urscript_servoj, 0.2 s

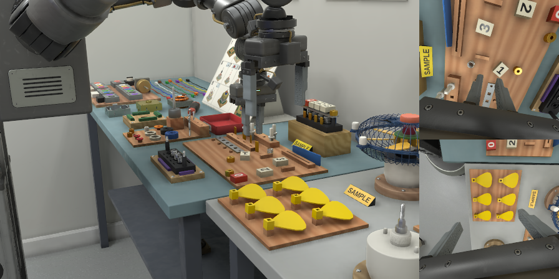R joints 134 47 -130 120 -71 22 -131, 450 -350 1074, 0 0 -100, 95 31 0, 110. L joints 102 -7 -118 77 -64 19 -91, 540 -13 929, -1 0 -100, -100 -7 1, 25. Torso joints 747. Base. Camera 69 -1175 1274, 28 92 -28, 95 -30 -3
servoj([2.3430, 0.8129, -2.2672, 2.0941, -1.2346, 0.3893, -2.2896]) # right
rq_move(0) # right
servoj([1.7886, -0.1227, -2.0613, 1.3357, -1.1108, 0.3371, -1.5937]) # left
rq_move(198) # left
set_torso([0.747])
set_base([0.000, 0.000, 0.0000])

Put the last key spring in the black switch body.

servoj([1.7527, -0.1890, -2.1372, 1.1140, -1.0912, 0.4186, -1.7211]) # left
set_base([0.000, 0.000, -0.0001])
